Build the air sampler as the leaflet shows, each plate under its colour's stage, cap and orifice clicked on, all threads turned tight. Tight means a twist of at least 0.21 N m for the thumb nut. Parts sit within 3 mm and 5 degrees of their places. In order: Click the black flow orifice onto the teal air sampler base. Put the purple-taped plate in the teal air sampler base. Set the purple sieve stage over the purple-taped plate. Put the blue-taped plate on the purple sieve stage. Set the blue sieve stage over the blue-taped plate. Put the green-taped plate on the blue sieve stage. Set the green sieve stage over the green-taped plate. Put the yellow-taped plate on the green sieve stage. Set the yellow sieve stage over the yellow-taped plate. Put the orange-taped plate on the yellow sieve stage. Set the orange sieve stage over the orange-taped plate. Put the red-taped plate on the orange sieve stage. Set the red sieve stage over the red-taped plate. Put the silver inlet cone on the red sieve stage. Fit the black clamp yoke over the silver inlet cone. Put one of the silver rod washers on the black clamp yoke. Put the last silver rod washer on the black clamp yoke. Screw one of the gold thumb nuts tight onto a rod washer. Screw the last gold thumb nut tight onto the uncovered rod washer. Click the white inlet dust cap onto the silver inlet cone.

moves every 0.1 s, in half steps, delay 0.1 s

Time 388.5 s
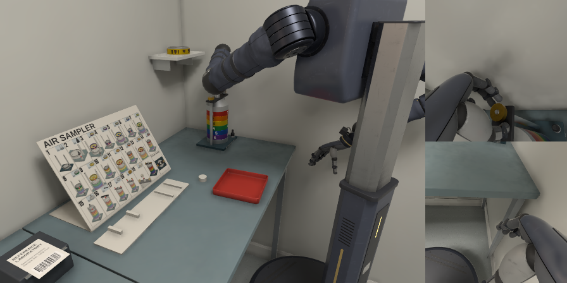C524 R618647519475593472441508580096t515488623i521606624m504606625r487607622l472604602e699553480 L512578596500600501506501400035t515478624i523428625m507428625r490459566l479461559e501548495

L492444465500494500500
L486452434499488498500
L480470408499480498500e453518438
L477490395500476500500
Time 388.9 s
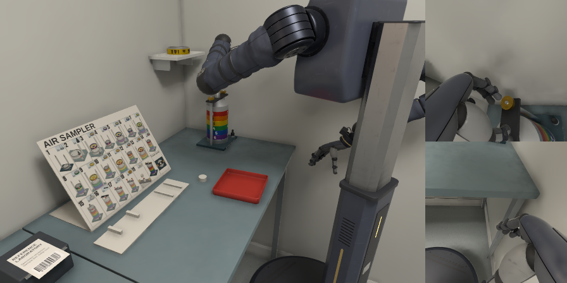C524 R618647519475593472441508580096t515488623i521606624m504606625r487607622l472604602e699553480 L509568584500600501514501401043t515482624i523424625m507424625r490459566l479461559e493549487

L478506389498476501500
L479512391497476500500
L479518394499476498500
L479526397499478498500
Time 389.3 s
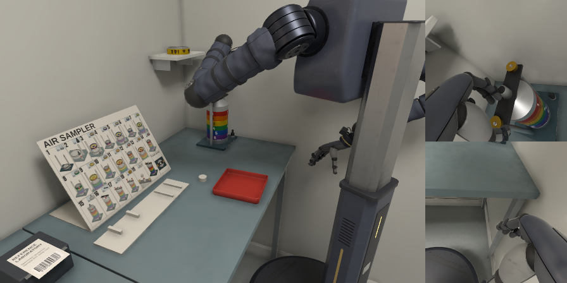C524 R618647519475593472441508580096t515488623i521606624m504606625r487607622l472604602e699553480 L504570561500600501532501405043t515482624i523424625m507424625r490459566l479461559e486556468

L481540403497482500500
L481552410497484500500
L484562416497482500500
L483568419500480500500
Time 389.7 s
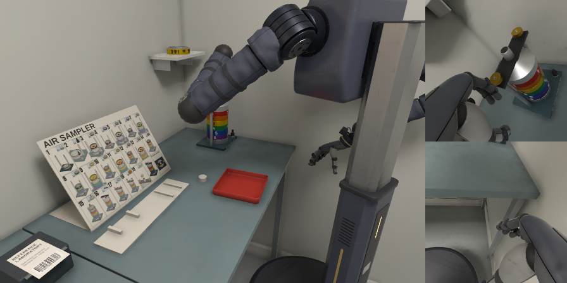C524 R618647519475593472441508580096t515488623i521606624m504606625r487607622l472604602e699553480 L500581541500600500544500410043t515482624i523424625m507424625r490459566l479461559e484562448

L485570420500480500500
L483570419498482501500
L483570419498482501500e507496407
L485572417500482500500
